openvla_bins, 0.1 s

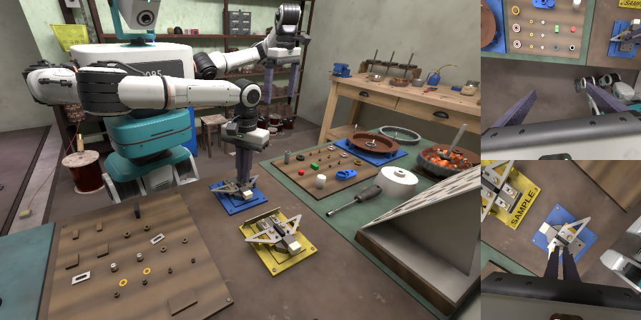R 9 55 685, -2 86 52, -85 -28 44, 10. L 148 -241 839, -2 85 52, -74 34 -59, 128. Base. Camera 444, 2 -85 -52

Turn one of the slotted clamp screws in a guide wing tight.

128 128 128 128 128 128 49 128 128 128 128 128 128 255 128 128 128
